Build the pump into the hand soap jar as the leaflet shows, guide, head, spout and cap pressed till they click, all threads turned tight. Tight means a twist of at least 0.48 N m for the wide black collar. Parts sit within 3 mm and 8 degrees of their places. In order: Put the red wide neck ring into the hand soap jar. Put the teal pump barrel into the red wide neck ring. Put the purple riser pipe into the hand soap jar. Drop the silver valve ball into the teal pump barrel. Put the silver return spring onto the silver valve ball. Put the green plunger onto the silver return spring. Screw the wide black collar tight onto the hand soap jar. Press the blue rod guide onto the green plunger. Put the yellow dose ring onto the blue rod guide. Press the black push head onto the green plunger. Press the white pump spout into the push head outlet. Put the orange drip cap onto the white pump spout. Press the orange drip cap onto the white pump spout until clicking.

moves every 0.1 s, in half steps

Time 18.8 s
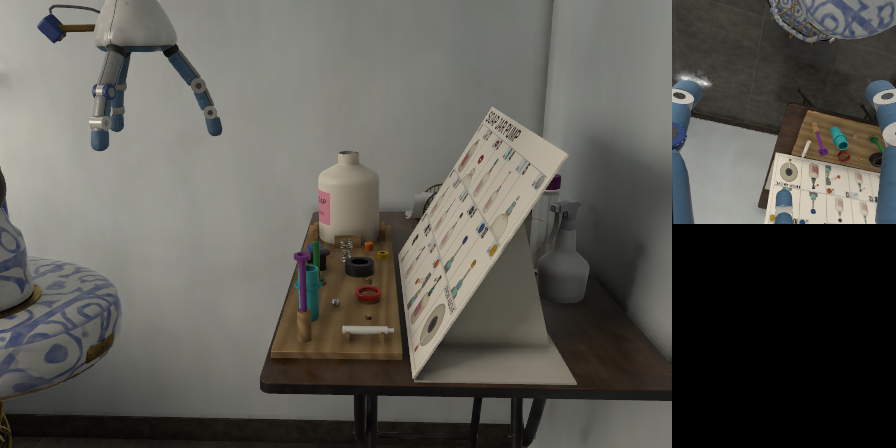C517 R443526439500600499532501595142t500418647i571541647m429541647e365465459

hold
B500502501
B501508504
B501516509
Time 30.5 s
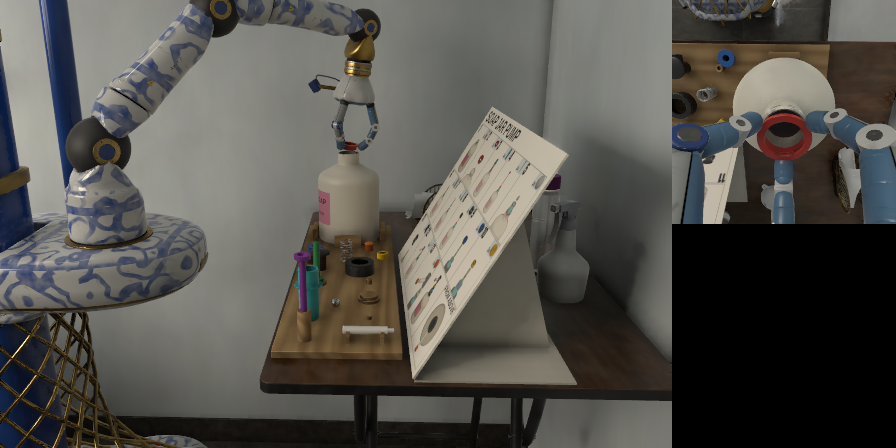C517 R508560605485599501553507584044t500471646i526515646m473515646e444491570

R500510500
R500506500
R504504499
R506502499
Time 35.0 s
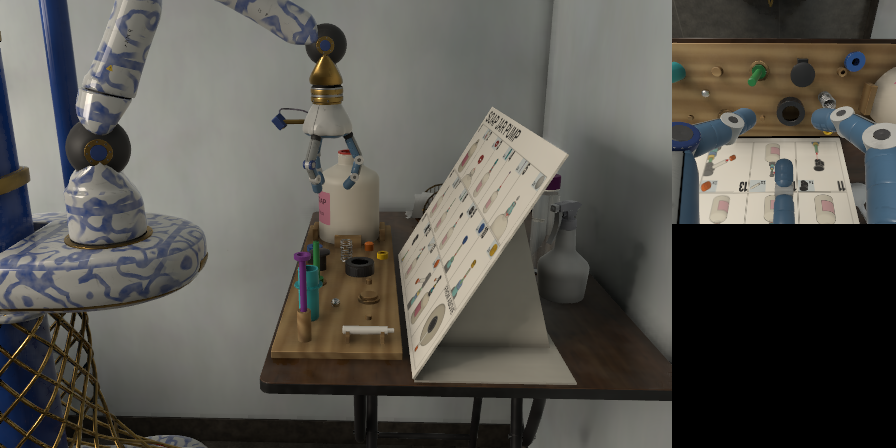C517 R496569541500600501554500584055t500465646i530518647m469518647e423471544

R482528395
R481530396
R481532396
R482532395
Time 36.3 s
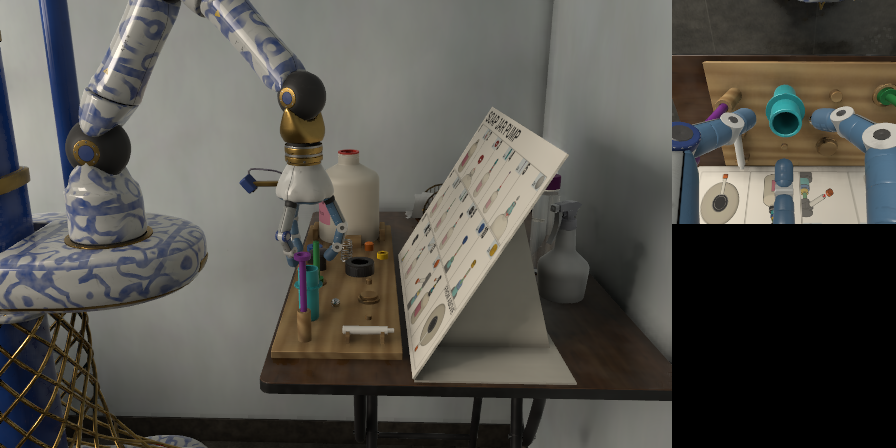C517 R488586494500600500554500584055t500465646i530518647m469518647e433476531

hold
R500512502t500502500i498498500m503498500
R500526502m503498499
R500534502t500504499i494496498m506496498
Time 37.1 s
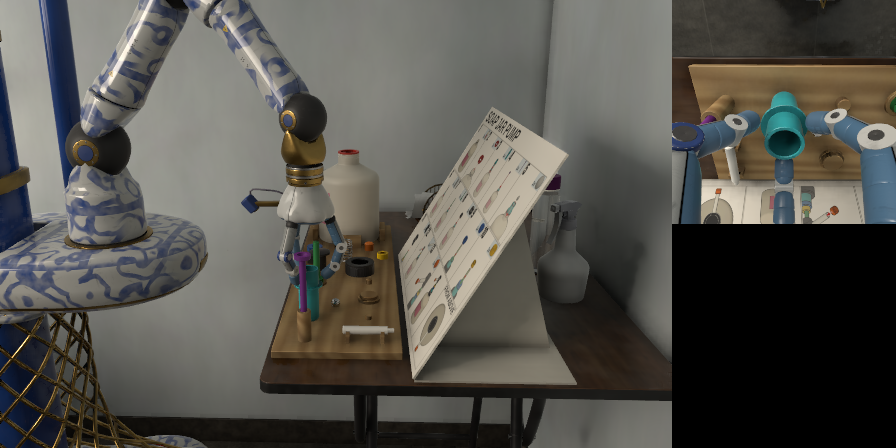C517 R488594495500600500554500584045t500468646i526515646m474515646e437478530

Rt500500501i502501501m498501501
hold
R500500500
Rt500503500i498499500m502499500
Rt500508500i492496500m507496500
Rt500502500i498499500m502499500
Rt500505499i494496498m506496498
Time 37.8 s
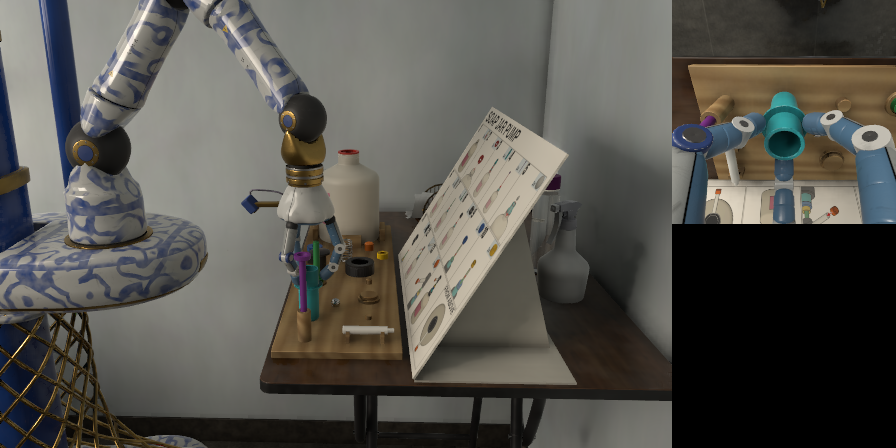C517 R488594495500600500554500584037t500474647i523513647m477513647e437478530

Rt500504500i497498500m503498500
Rt500505500i496498500m503498500
Rt500504501i500500501m499501501
Rt500502499i497498499m503498499
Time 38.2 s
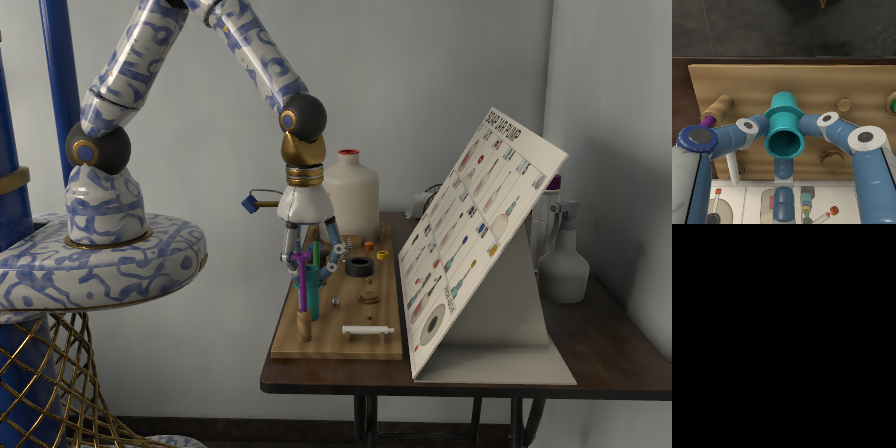C517 R488594495500600500554500584032t500478647i521512647m479512647e437478530

Rt500504498i494496497m507496497
hold
R500498500t500506498i492496497m508495497
R500488500
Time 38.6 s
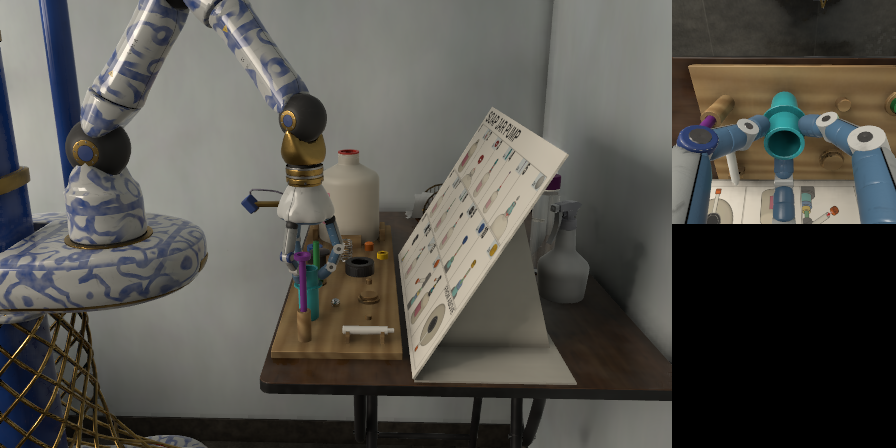C517 R488594495500600500554500584029t500478646i520511646m480511646e437478530

R500476500m507496498
R500458500
R501442506
R506438527
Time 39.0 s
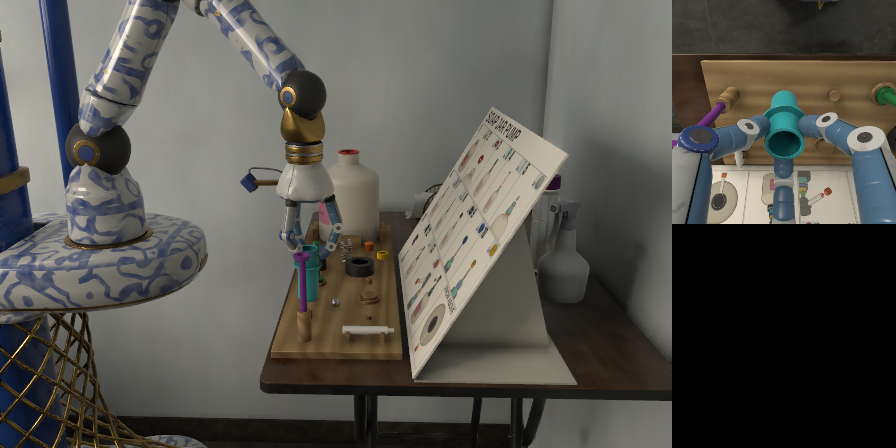C517 R488584496500600500554500584029t500478646i519512646m480511647e432475531

R509442553
R513444575m508496496
R516442589
R518442596
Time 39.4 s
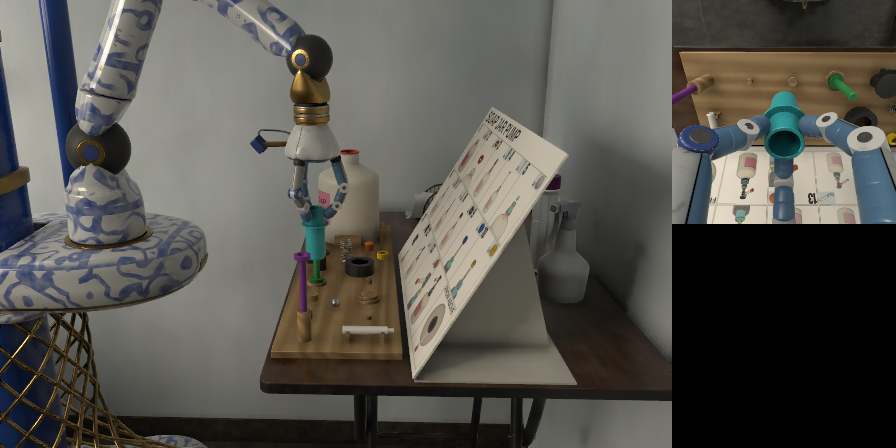C517 R491571513500600499554500584029t500478646i520512646m480511646e424471536

R518444598
R518446598502500502500
R518448596
R518450598
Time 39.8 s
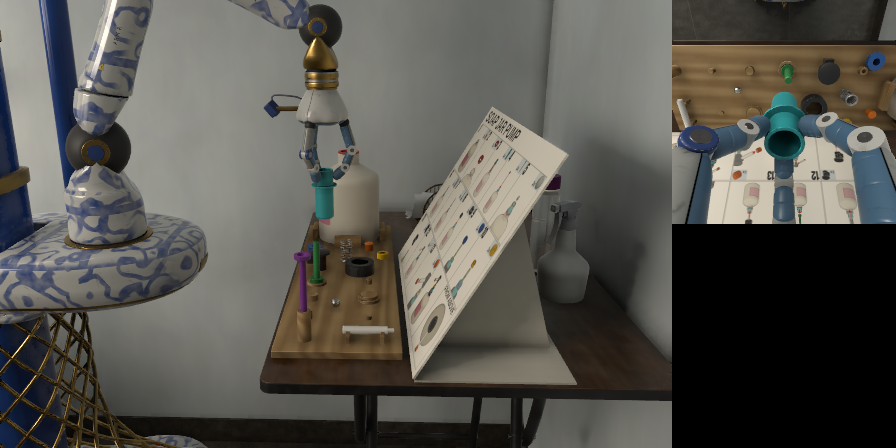C517 R495559534500600500554500584029t500478646i520512646m480511646e419469541

R519450600
R519452602
R519454602
R517458603
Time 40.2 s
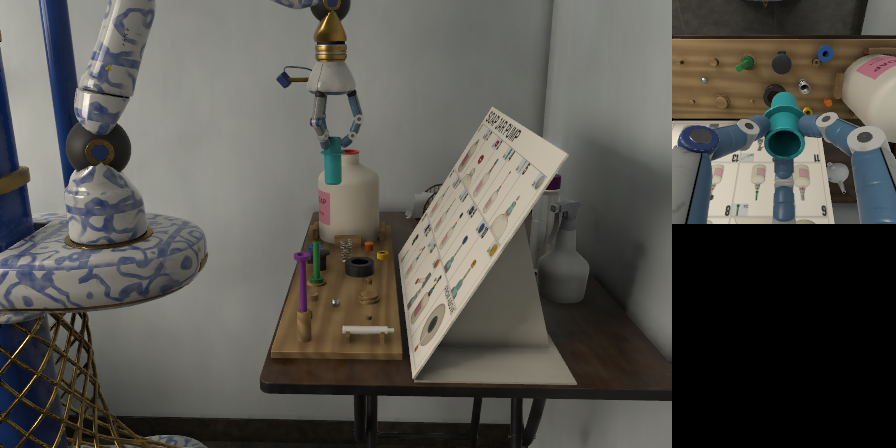C517 R499548557500600499554500584029t500478646i520512646m480511646e420470545

R519460602e520512537
R519462604
R518466607
R520470606
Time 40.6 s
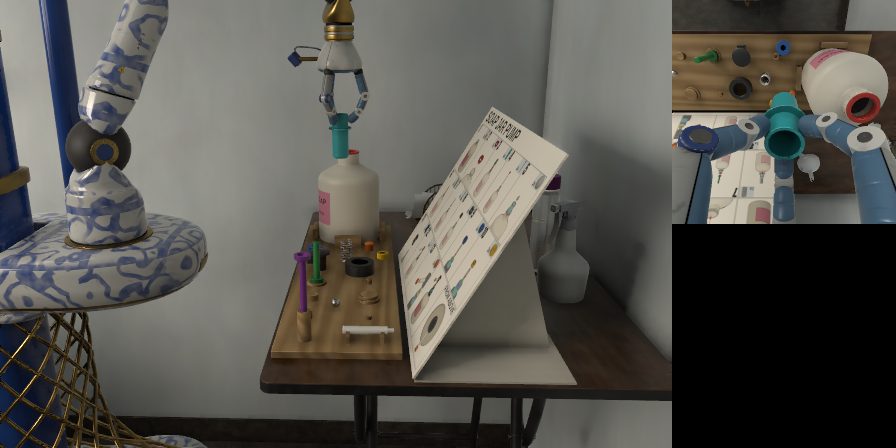C517 R503540580500600499554500584029t500478646i520511646m480511646e425473554

R520476608
R520488606
R518500598
R513512573
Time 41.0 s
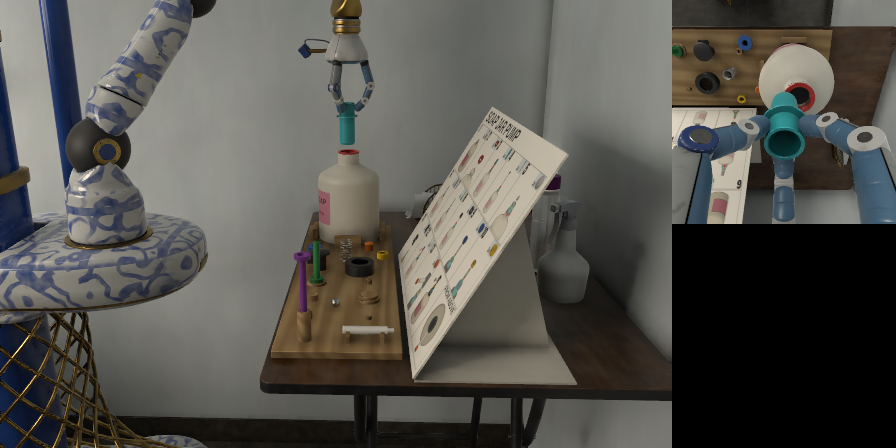C517 R507538602500600499554501584029t500478646i520512646m480511646e434481565

R507520542
R503514516
Rm508497498
hold
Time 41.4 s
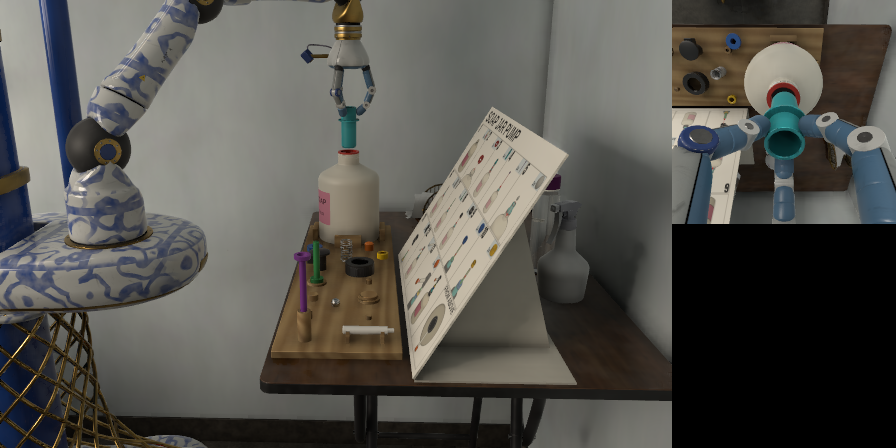C517 R508541605500600500554500584029t500478646i520512646m480512646e436484567

hold
R500502498
R497506496
R498508498
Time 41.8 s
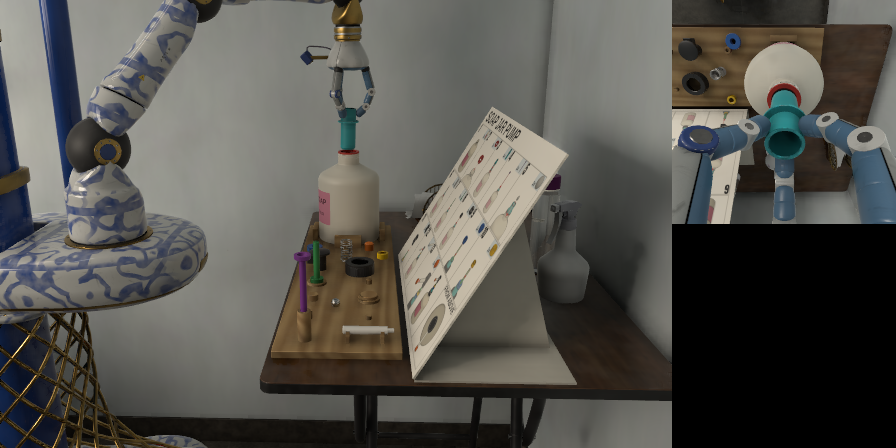C517 R507542605500600500554500584029t500478646i520512646m480512647e436483567

R500510498
R500512500
R500514500
R500530500
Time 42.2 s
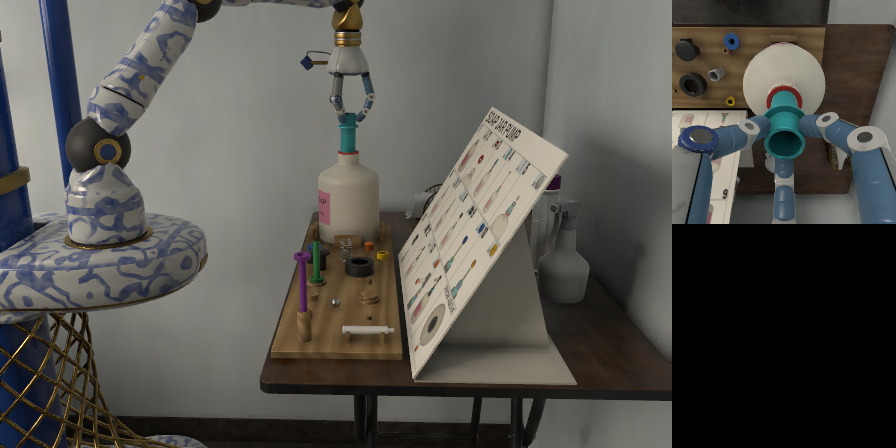C517 R508545605500600500554500584029t500478646i520512646m480512647e436483567

R500548498t500505498i492497497m508495496
R500556498
R498554498
R500536500
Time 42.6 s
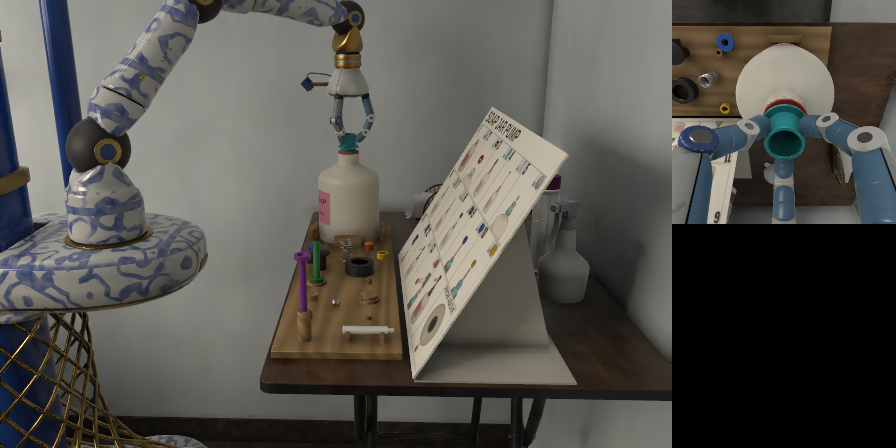C517 R508556605500600500554500584029t500478646i520512646m480512646e436484567

R500516500
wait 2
R500500500
hold
Rt500504499i494497498m506497498
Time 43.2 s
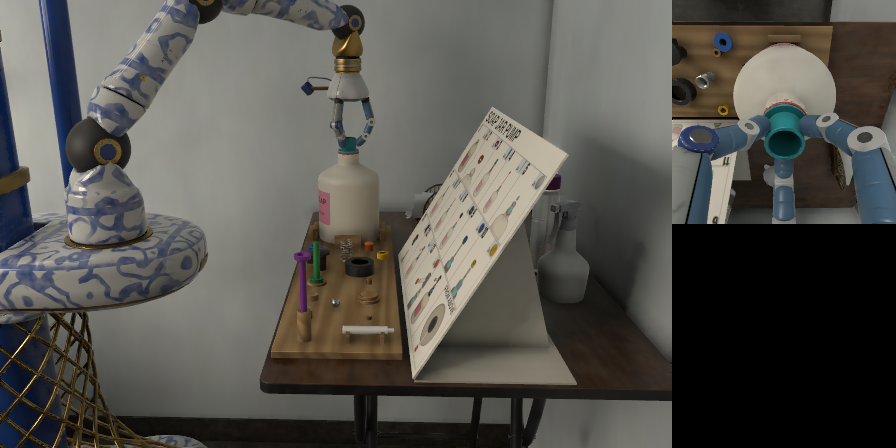C517 R508558605500600500554500584029t500478646i520512646m480512646e436484568

Rt500501499i498499499m502499499
Rt500499500i501500500m499500500
Rt500499500i501501500m499501500
Rt500498500i501501500m499501500
Rt500498500i502501500m498501500
Rt500496500i503502500m497502500
hold
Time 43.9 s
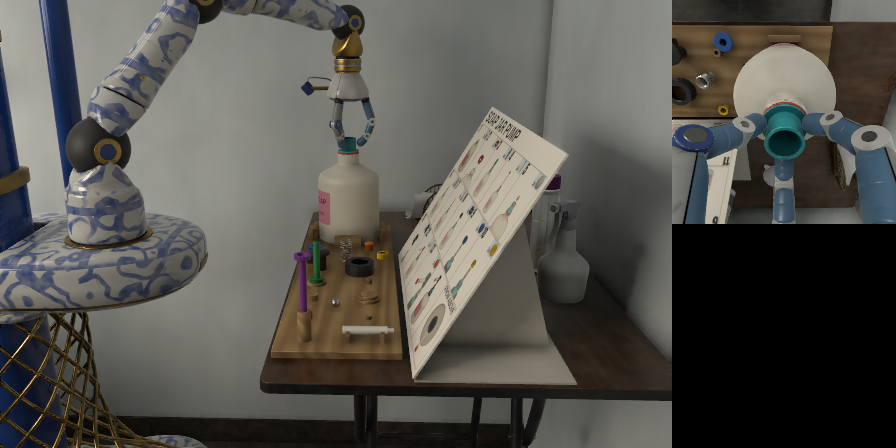C517 R508558605500600500554500584038t500474647i523514647m477514647e436484568

Rt500497500i502501500
Rm499500500
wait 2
R500498500
R500492500
R500488498
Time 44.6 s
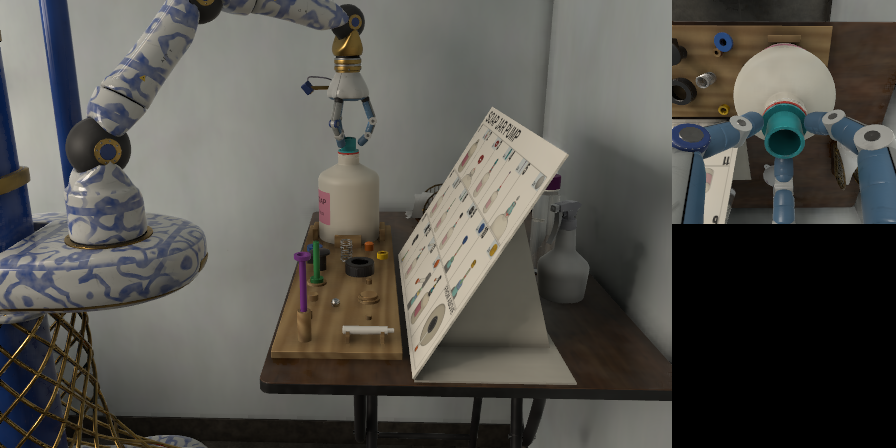C517 R508557605500600500554500584041t500471647i524514647m475514647e436484568

R500480498
R499472496
R496466480
R493466458
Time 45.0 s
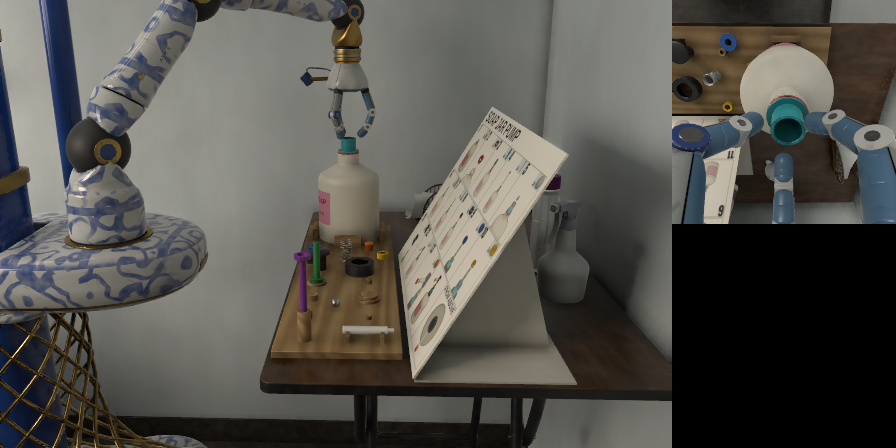C517 R507552603500600500554500584041t500471647i524514647m475514647e435482566

R489474429
R487484407
R485492397
R483498397e468474464
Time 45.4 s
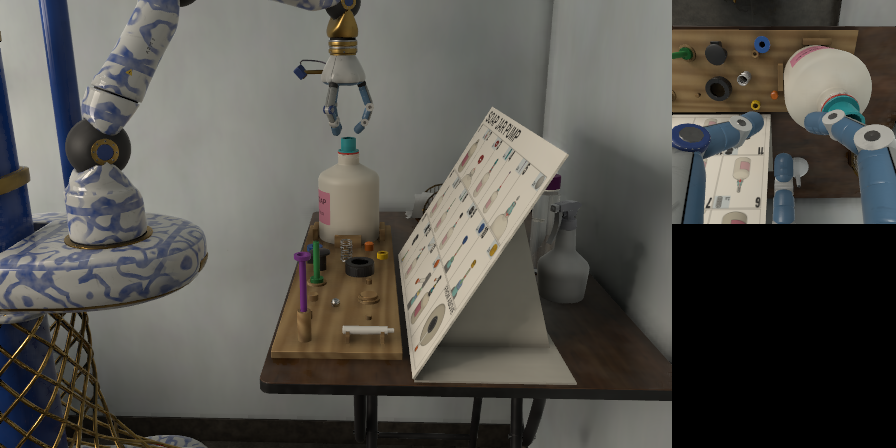C517 R505548587501600501554499584041t500471647i524514647m475514647e428476556

R483504397
R483508397
R484512395
R485514397
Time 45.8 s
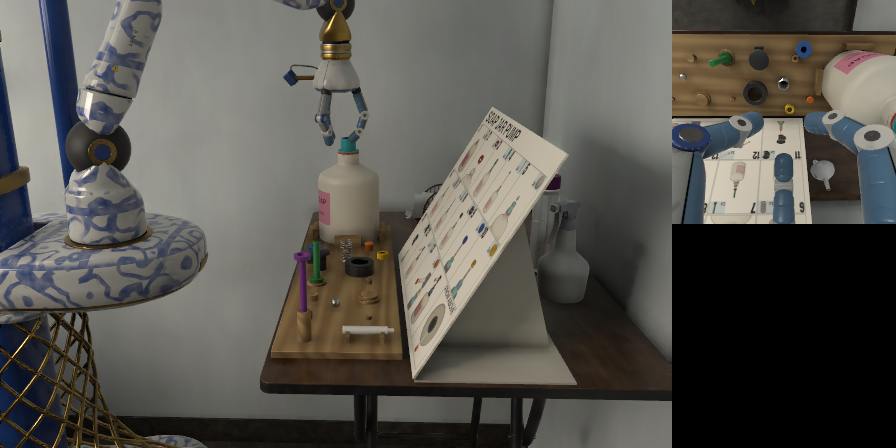C517 R501550562501600501554499584041t500471647i524514647m475514647e422471549

R483516397
R485518397
R485518399
R485520399
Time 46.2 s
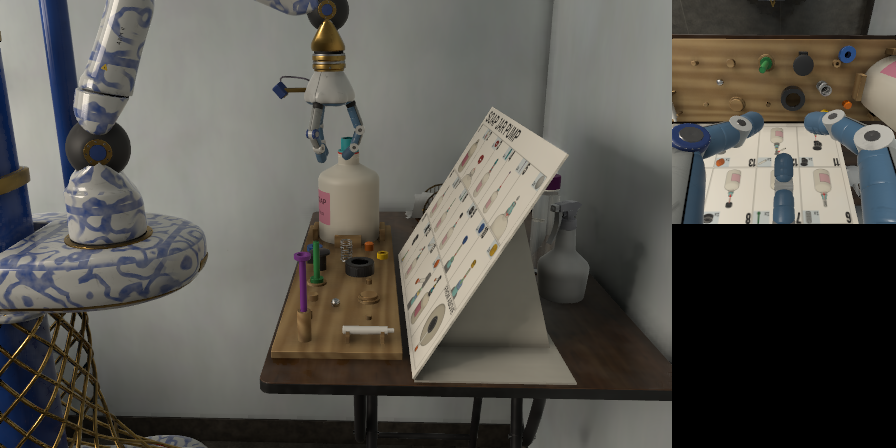C517 R497554539500600501554499584041t500471647i524514647m475514647e419470542

R485520397
R483522399
R483524399
R485526399
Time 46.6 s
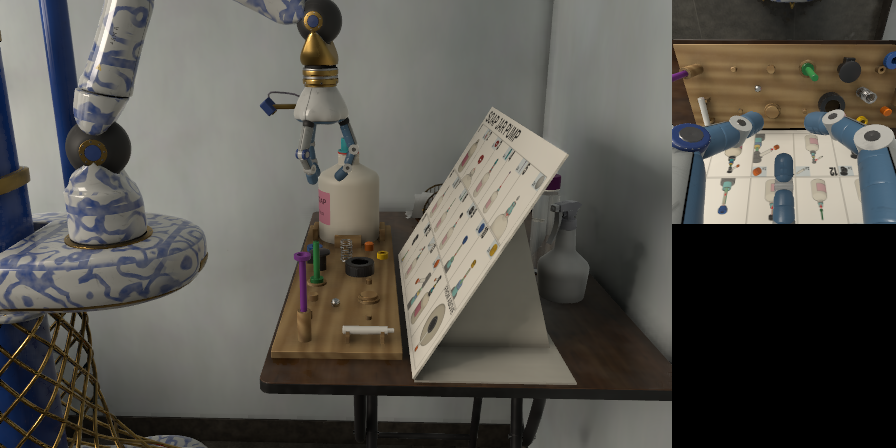C517 R494559517500600501554499584041t500471647i524514647m475514647e420470537

R485526399
R484526401
R484528401
R486530401e532516477
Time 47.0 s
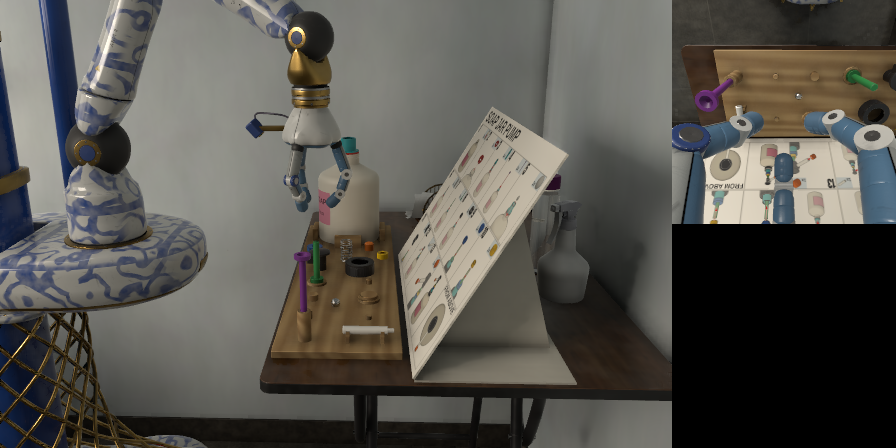C517 R490565495500600501554499584041t500471647i524514647m475514647e425472532

R486532405
R486532413
R489526435
R494518460
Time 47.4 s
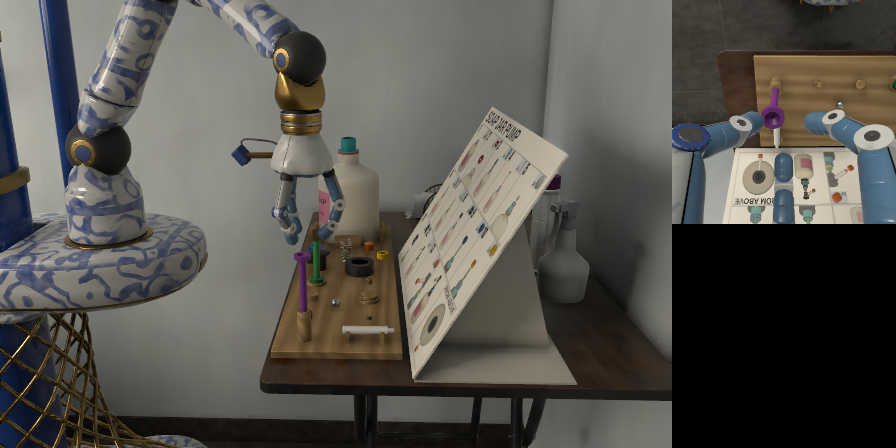C517 R488572477499600501554499584041t500471647i524514647m475514647e432476525

R496508482
hold
hold
hold
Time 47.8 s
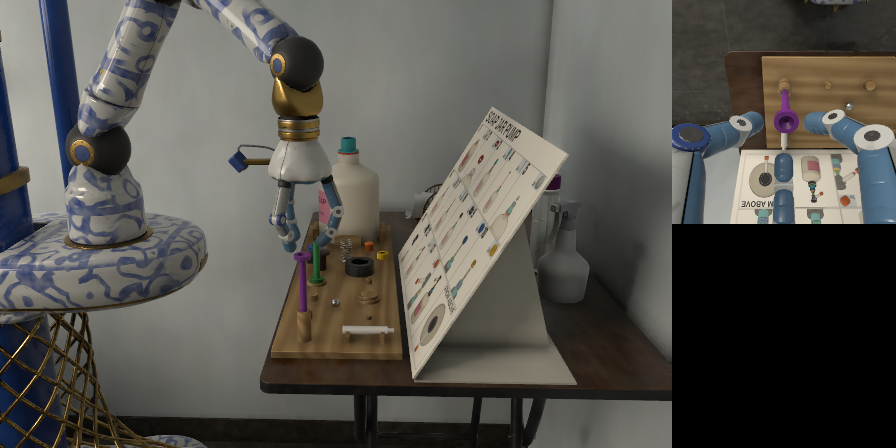C517 R487573475500600501554500584041t500471647i524514647m475514647e433477524

hold
hold
R498510502t500501500
R497522505
R496526503
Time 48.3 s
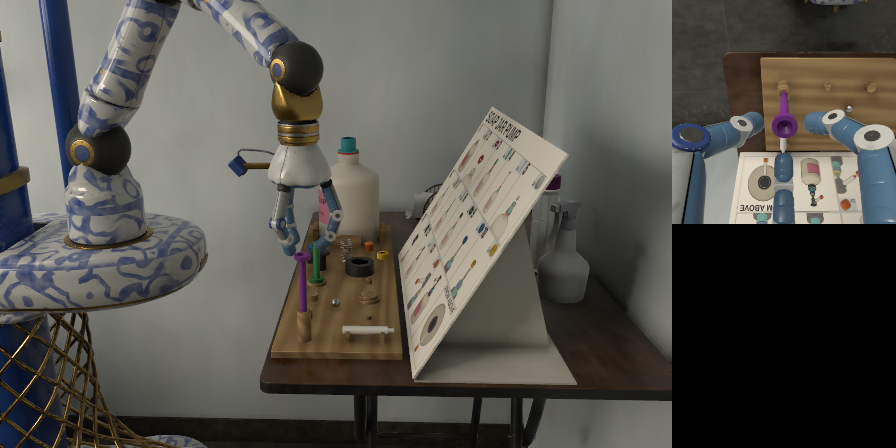C517 R487575475500600501554500584040t500472647i524514647m475514647e433477524

R498524500
R500518500
R502512500
R500506500
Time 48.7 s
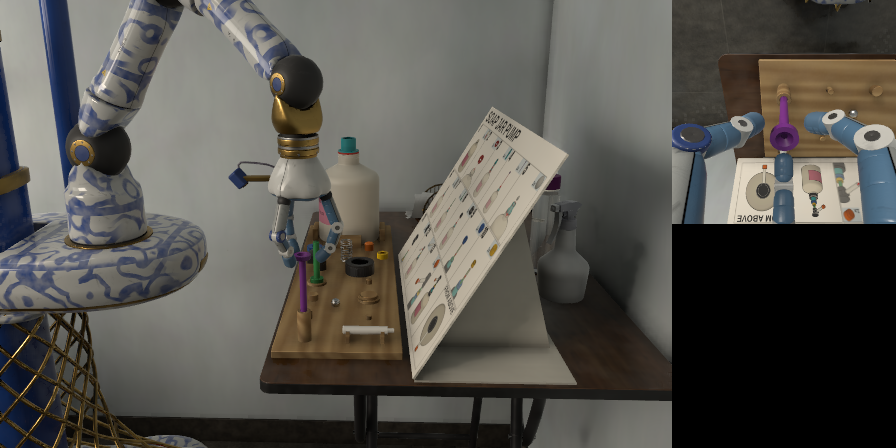C517 R487579475500600501554500584040t500472647i524514647m475514647e435478524

hold
hold
Rt500503500i498498500m503499500
Rt500508500i493496500m507496500
Rt500509500i492495500m508495500
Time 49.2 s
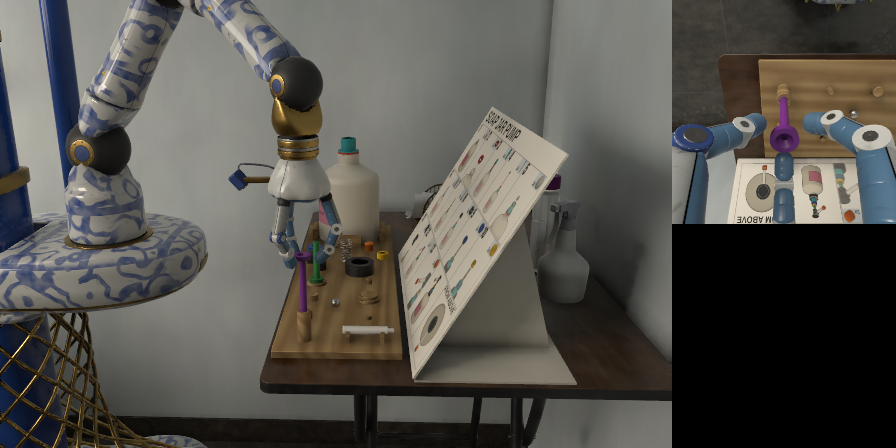C517 R487580475500600501554500584034t500476647i522513647m478513647e435478524

Rt500504499i495497498m505497498
Rt500501500i498499500m502499500
Rt500502500
Rt500504499i496498499m504498499
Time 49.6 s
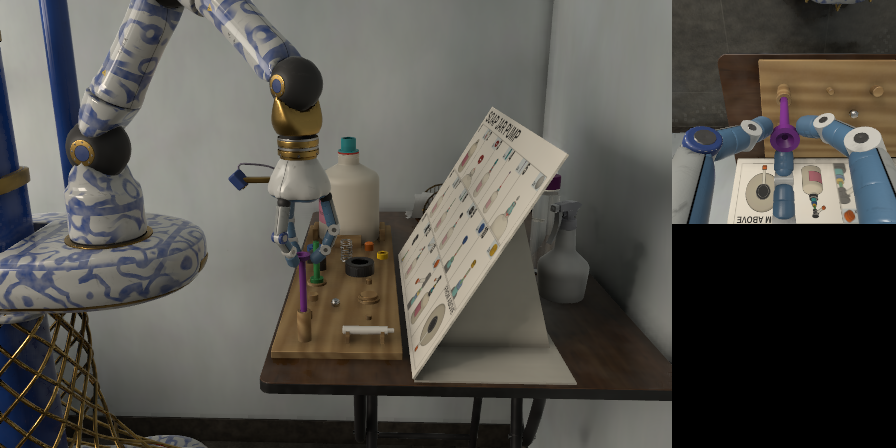C517 R487580475500600501554500584024t500481647i518510647m482510647e435478524

Rt500504498i494497497m506497497
Rt500504498i494496497m506496497
hold
R500498500i495497498m505497498
R500490500
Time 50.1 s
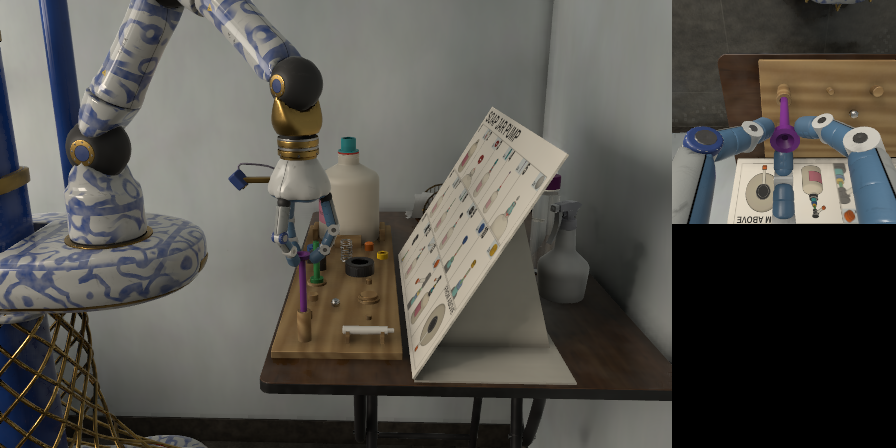C517 R487580475500600501554500584022t500482646i517509646m483509646e435478524

R500482500
R500468500
R500454500
R500440500
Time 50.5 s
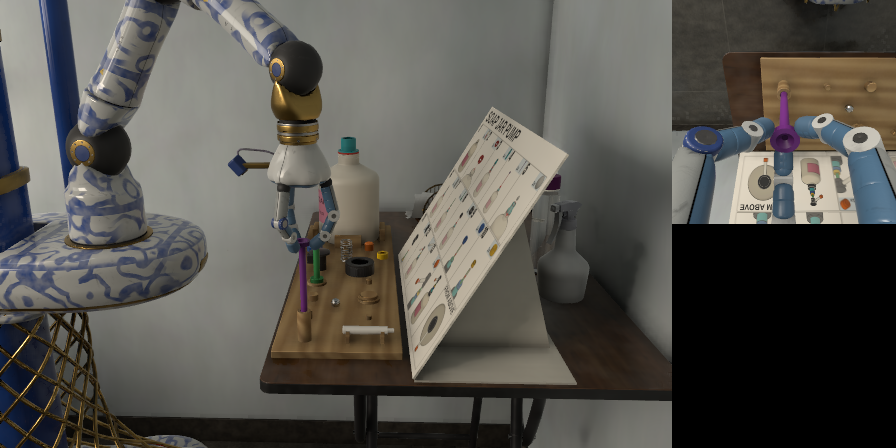C517 R487573475500600500554500584022t500482646i517509646m483509646e432476525

R501432504
R505436525
R508444549
R511446571
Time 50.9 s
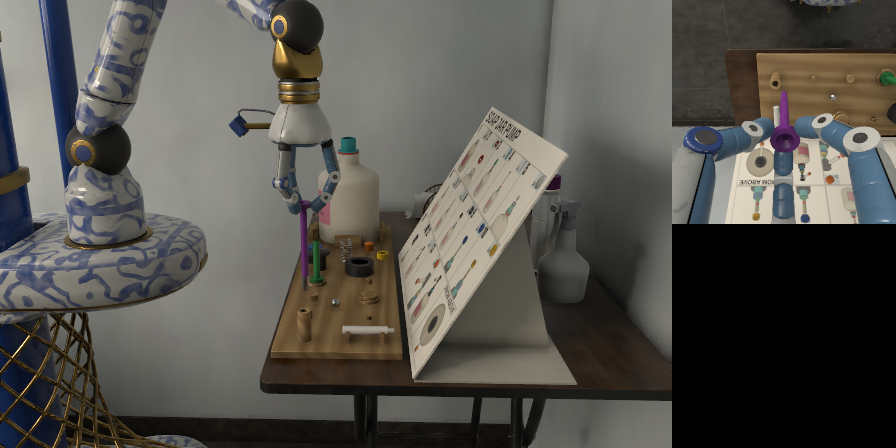C517 R488559481500600500554500584022t500482646i517509646m483509646e426473528

R513444585
R515446591
R517450592
R516452595
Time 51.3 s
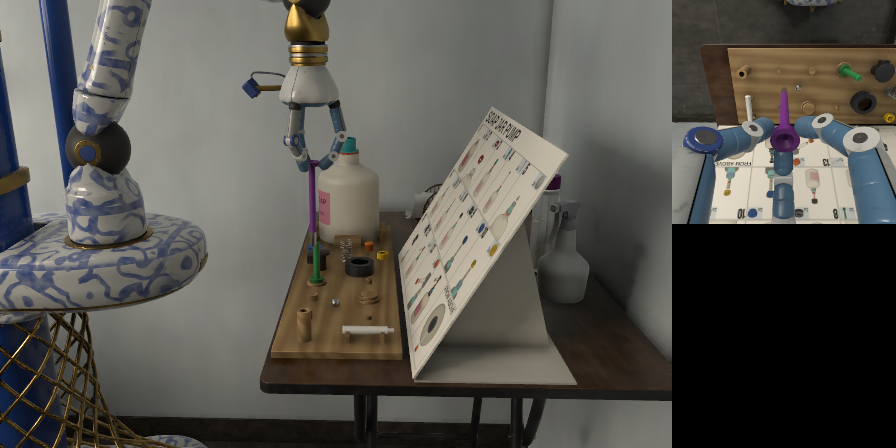C517 R491547500500600500554500584022t500482646i517509646m483509646e418469534

R516452599
R516456597
R516458597
R516460599
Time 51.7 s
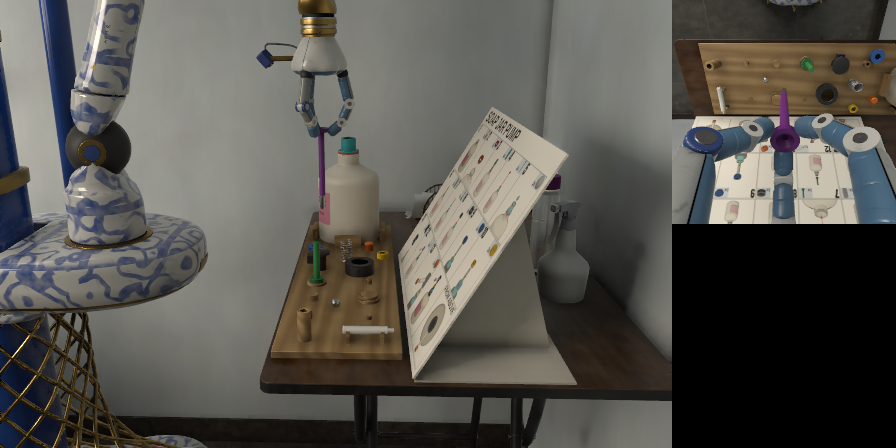C517 R494537521500600499554501584022t500482646i517509646m483509646e415468537

R516462599
R517464601
R517464601
R517466601
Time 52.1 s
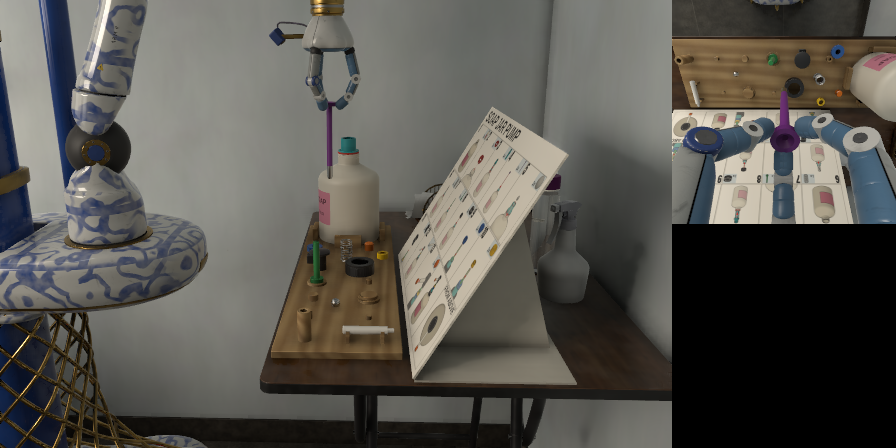C517 R498529543500600499554501584022t500482646i517509646m483509646e417469542

R517470601
R517472601e530512537
R517472603
R516474605
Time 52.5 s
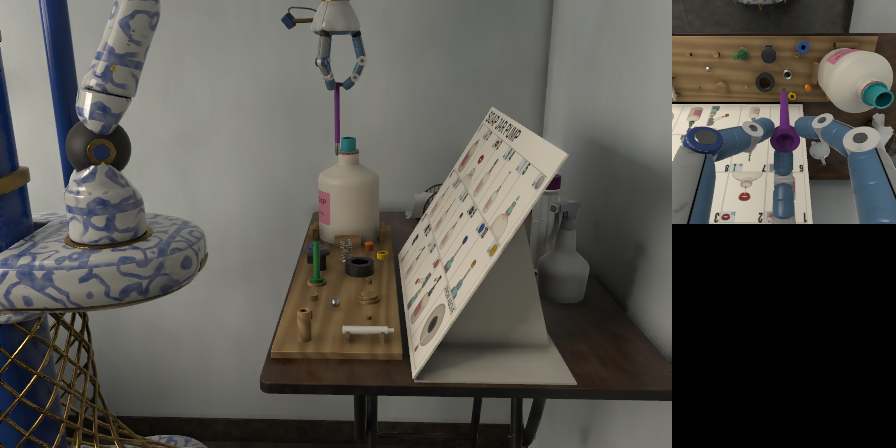C517 R501522566500600499554501584022t500482646i517509646m483509646e423472549

R517478603
R517482603
R518484605
R517488603502498500500i495498498m506498498
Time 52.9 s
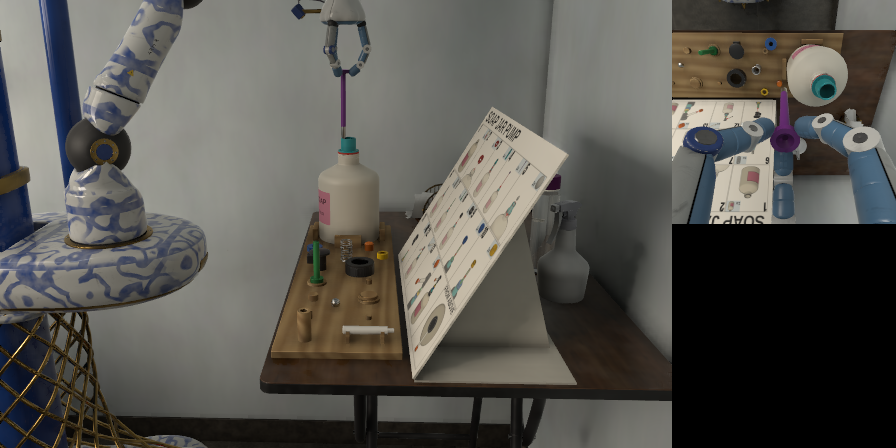C517 R505518588500600499555501584022t500482646i517509646m483509646e433479559

R517494594
R513502571
R509508543
R504506520
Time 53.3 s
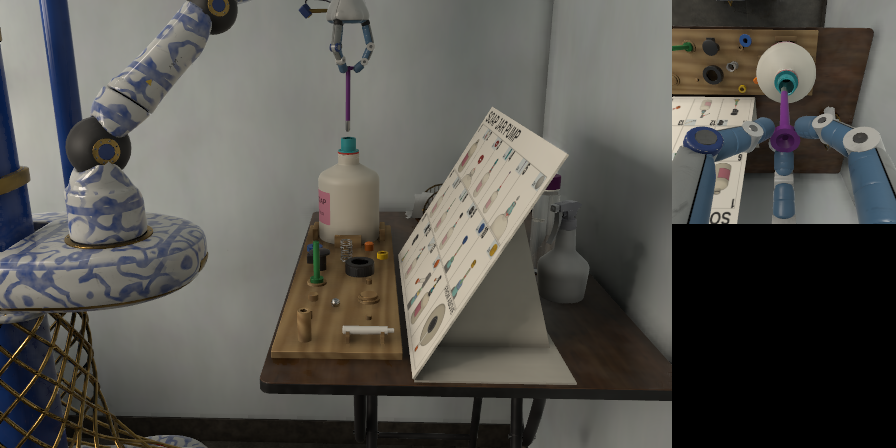C517 R508518604500600500554500584022t500482646i517509646m483510646e443490569

hold
hold
hold
R499504496
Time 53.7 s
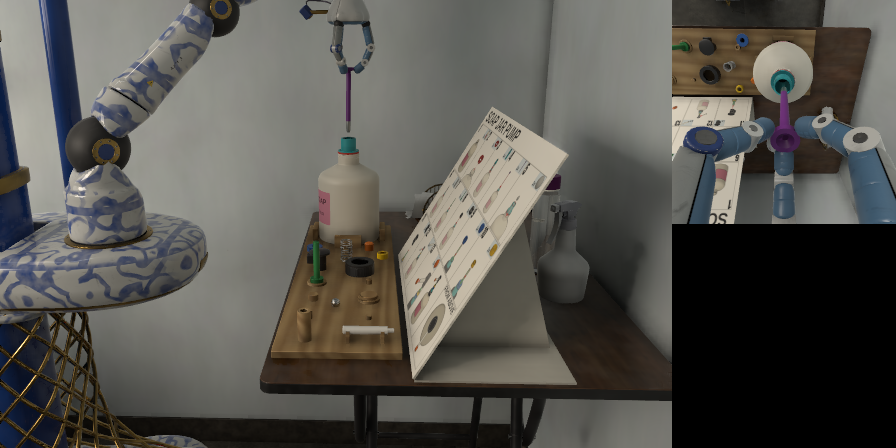C517 R508518605500600500554500584022t500482646i517509646m483510646e443490569

R497508495
R497506495
R498504498
R500504500
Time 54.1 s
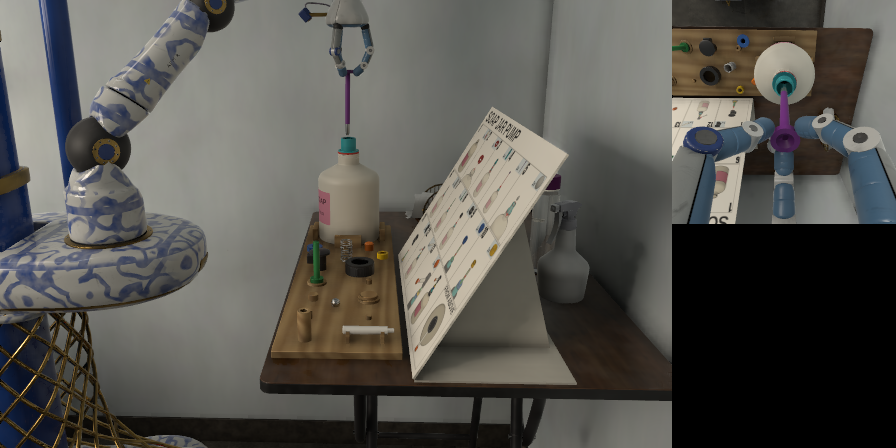C517 R507520604500600500554500584022t500482646i517509646m483510646e441488568

R500506500
R500510500
R500516500
R500530500
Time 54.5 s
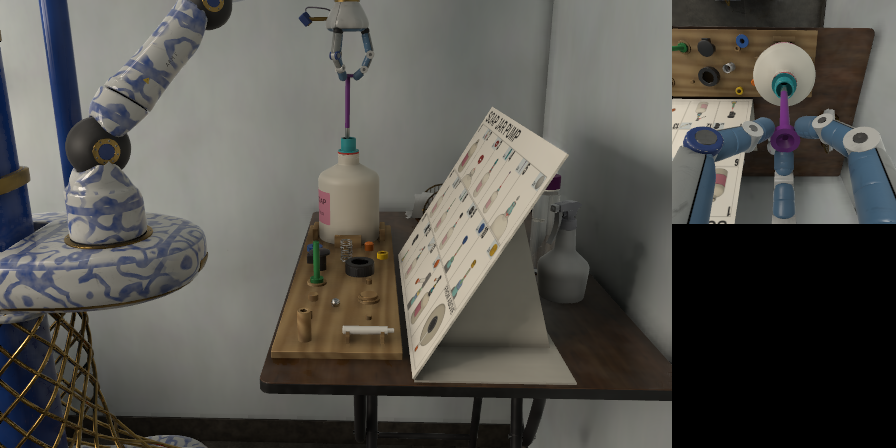C517 R507522604500600500554500584022t500482646i517509646m483510646e440487568

R500544498
R498552498
R498554498
R498554500
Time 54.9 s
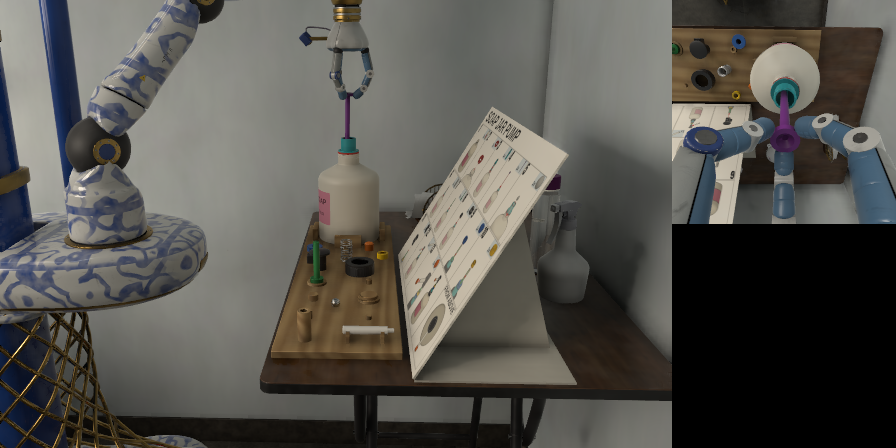C517 R507533604500600500554500584022t500482646i517509646m483510646e436483566

R500552500
R500552500
R500554498
R500554500e496502509
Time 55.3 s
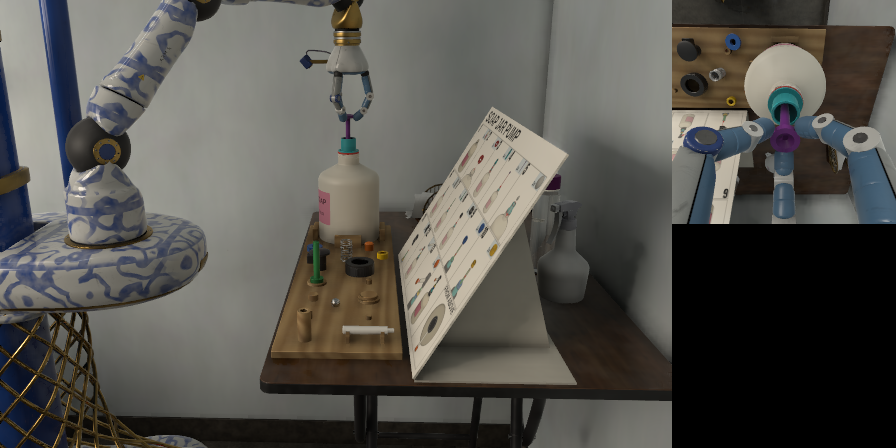C517 R507545604500600500554500584022t500482646i517509646m483510646e436483566

R500550500500502500500
R500534500
R500516498
hold
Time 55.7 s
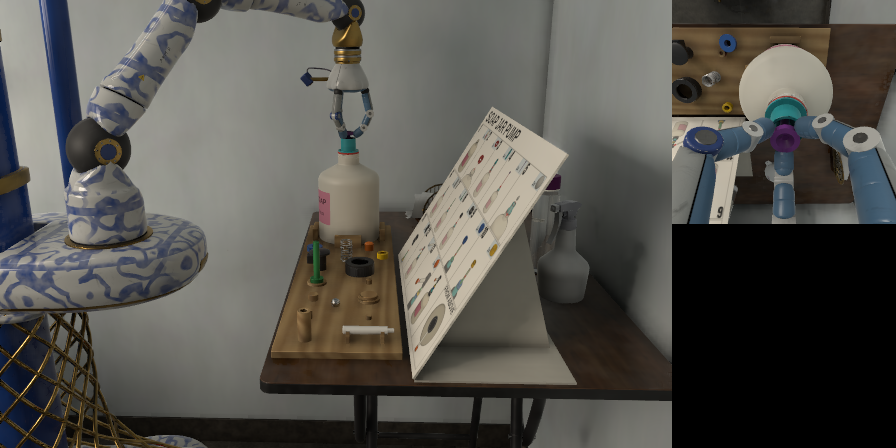C517 R507553604500600500554500584022t500482646i517509646m483510646e435483567

hold
hold
Rt500503499i496499498m504498498
Rt500501500i499500500m501499500
Rt500499500i501500500m499500500
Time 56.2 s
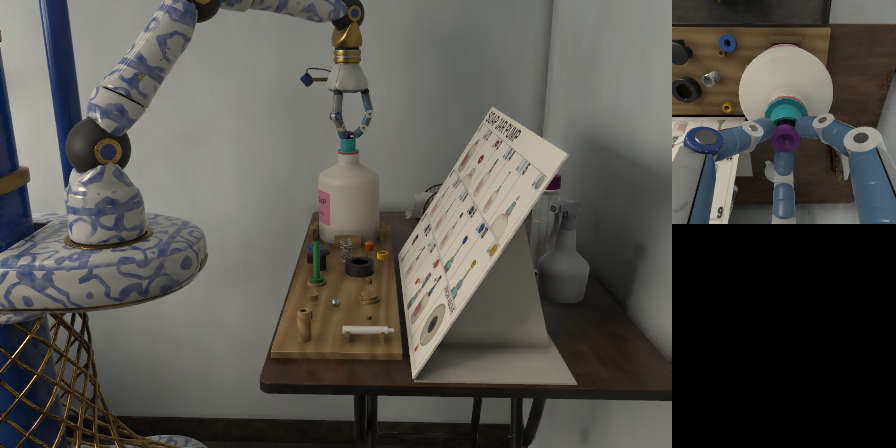C517 R507553604500600500554500584023t500482646i517510646m483510646e435483567

Rt500498500i501500500m499501500
Rt500498500i502501500m498501500
Rt500498500i502501500m498502500
Rt500497500
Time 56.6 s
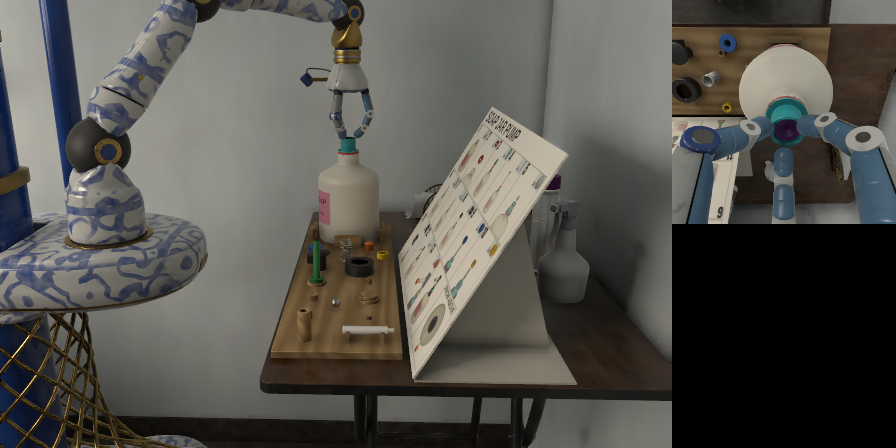C517 R507553604500600500554500584027t500479646i519511646m481511647e435483567

Ri501501500m498501500
Rt500498500
hold
R500496500t500499500
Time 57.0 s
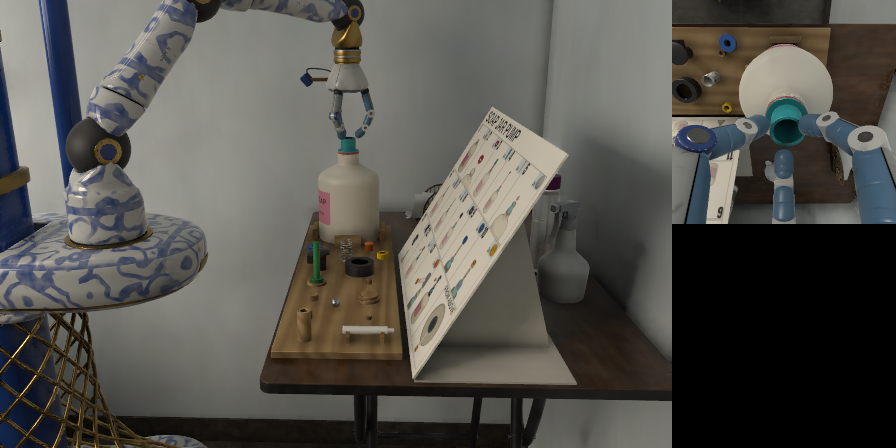C517 R507553604500600500554500584031t500477646i520511646m479512647e435483567

R500488500
R499480496
R498474482
R496474462
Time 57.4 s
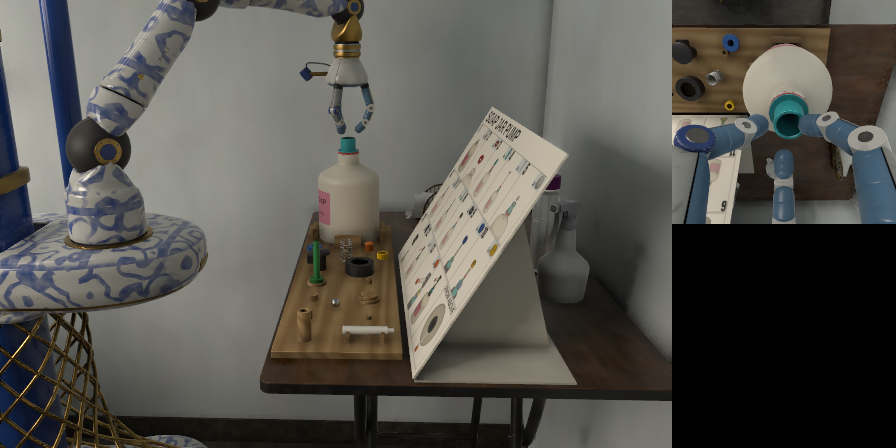C517 R507549603500600500554500584032t500476646i520512646m479512647e434482566

R494490432
R493510406
R491526396
R491538398
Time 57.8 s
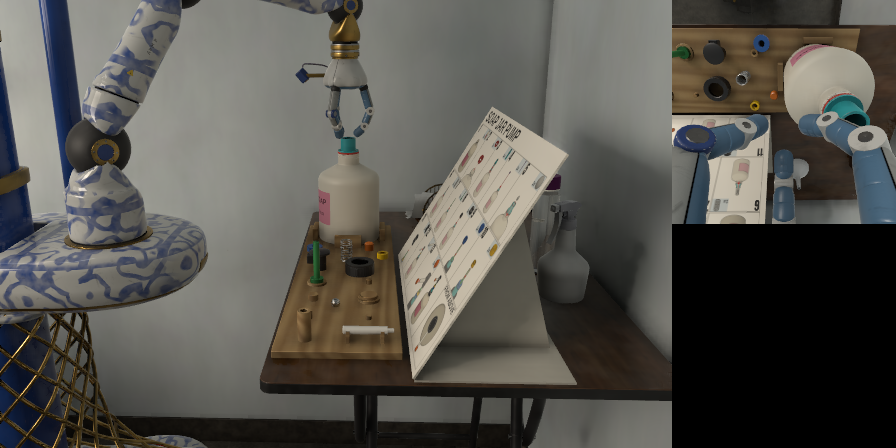C517 R506551584500600501554499584032t500476646i520512646m479512647e430477557

R492544402
R492548404
R490552404
R491554406
